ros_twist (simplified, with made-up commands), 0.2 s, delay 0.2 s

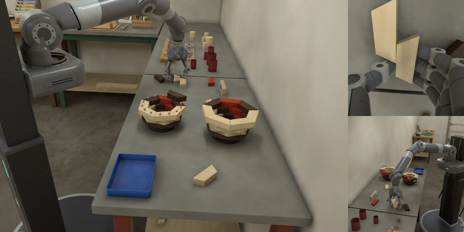R 771 86 27, 0 0 -100, -73 68 0, 33, tips 0 -31 175, 30 27 178, 0 26 178, -30 25 178. Base. Camera -254 -986 610, 60 63 -49, 74 -67 3

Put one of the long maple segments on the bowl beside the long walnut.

twist: {linear: {x: -0.004, y: 0.000, z: 0.023}, angular: {x: 0.00, y: 0.00, z: 0.00}}
gripper: {position: 0.017}
thumb: {thumb_x: 0.000, thumb_y: 0.042, thumb_z: -0.014}
index: {index_x: 0.000, index_y: -0.021, index_z: -0.007}
middle: {middle_x: 0.000, middle_y: -0.007, middle_z: -0.006}
ring: {ring_x: 0.000, ring_y: -0.012, ring_z: -0.009}
cmd_vel: {linear: {x: 0.000, y: 0.000}, angular: {z: 0.00}}
